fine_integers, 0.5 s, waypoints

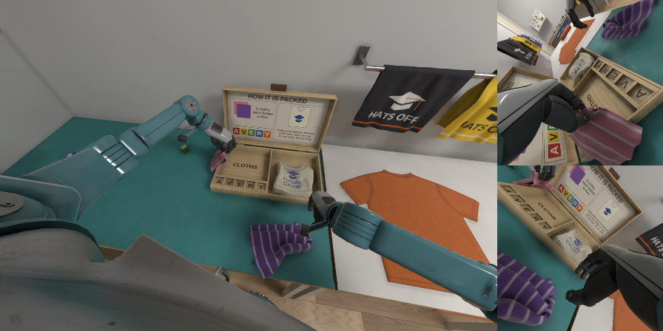R 419 -42 891, 0 0 -100, 94 34 0, 37, tips 15 21 125, 21 73 125, 4 73 125. L 547 345 893, 17 5 -98, -28 96 0, 0, tips 17 -43 122, 22 -57 125, 5 -57 124. Base. Head 25 51. Camera 114 33 1433, 57 27 -77, 43 -90 0
41900,-4180,89137,-18068,-25638,12,3679,1503,2091,12469,2099,7269,12501,412,7273,12500,54744,34484,89261,-4217,29307,428,0,1676,-4260,12243,2181,-5725,12463,466,-5691,12403,0,0,0,4442,8829

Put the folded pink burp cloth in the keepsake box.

41878,-4151,89137,-18066,-25638,7,3631,1524,2064,12422,2095,7276,12498,409,7265,12504,55672,31393,88758,-4211,29295,409,0,1728,-5389,11809,2027,-4798,12125,397,-5430,12325,0,4,0,4436,8831
